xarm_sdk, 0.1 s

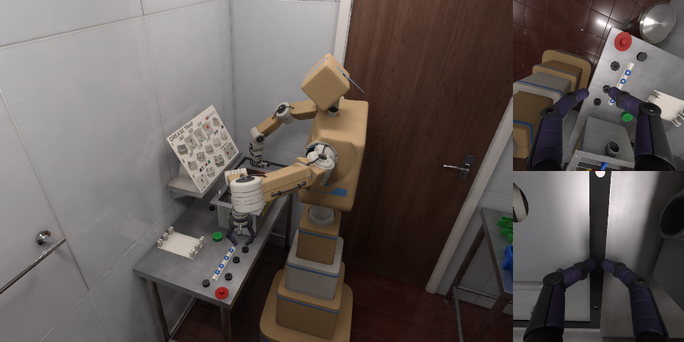R 432 -334 37, 0 0 -100, 8 100 0, 8, tips 0 -12 145, 0 12 146. L 276 359 226, 0 0 -100, 95 33 0, 28, tips 0 23 146, 0 -22 147. Base. Camera -60 1221 1173, 25 -80 -55, -95 -30 0
right.set_servo_cartesian([432.2, -334.5, 36.7, 179.8, -0.1, 175.5])
right.set_gripper_position(51)
right.move_thumb(0.0, -12.5, 145.1)
right.move_index(0.0, 11.7, 145.9)
left.set_servo_cartesian([275.6, 358.7, 226.1, -180.0, 0.1, 109.0])
left.set_gripper_position(188)
left.move_thumb(0.0, 22.6, 146.3)
left.move_index(0.0, -21.9, 146.8)
base.move(0.0, 0.0, 0.0)

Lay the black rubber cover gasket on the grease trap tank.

right.set_servo_cartesian([432.8, -334.6, 38.3, 179.8, 0.0, 175.5])
right.set_gripper_position(0)
right.move_thumb(0.0, 3.5, 137.1)
right.move_index(0.0, -13.3, 131.9)
left.set_servo_cartesian([275.5, 358.6, 226.2, -180.0, 0.1, 109.0])
left.move_index(0.0, -21.8, 146.9)
